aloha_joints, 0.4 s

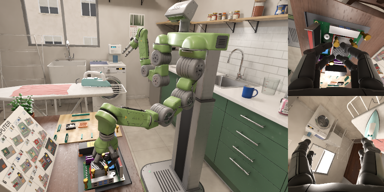R joints 72 -5 96 75 115 154 -4, 222 -631 1231, 24 -75 -62, 74 56 -39, 126, tips 18 -74 147, 18 74 147, -18 74 147, -18 -74 147. L joints 24 11 50 52 72 -148 -126, 547 356 846, 7 -18 -98, 97 24 3, 18, tips 19 17 147, 18 -17 147, -18 -10 144, -18 8 144. Torso joints 638. Base. Camera 583 984 1381, -29 -90 -34, -96 29 4
[0.425, 0.195, 0.870, 0.901, 1.256, -2.582, -2.201, 0.14, 0.019, 0.017, 0.147, 0.018, -0.017, 0.147, -0.018, -0.010, 0.144, -0.018, 0.008, 0.144, 1.258, -0.081, 1.681, 1.313, 2.006, 2.686, -0.078, 1.00, 0.018, -0.074, 0.147, 0.018, 0.074, 0.147, -0.018, 0.074, 0.147, -0.018, -0.074, 0.147, 0.638, 0.000, 0.000, 0.000]

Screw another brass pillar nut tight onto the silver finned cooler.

[0.393, 0.063, 0.988, 0.934, 0.957, -2.307, -1.440, 0.18, 0.018, 0.019, 0.147, 0.018, -0.019, 0.147, -0.018, -0.018, 0.146, -0.018, 0.018, 0.146, 1.257, -0.080, 1.680, 1.313, 2.005, 2.686, -0.078, 1.00, 0.018, -0.074, 0.147, 0.018, 0.074, 0.147, -0.018, 0.074, 0.147, -0.018, -0.074, 0.147, 0.638, 0.000, 0.000, 0.000]
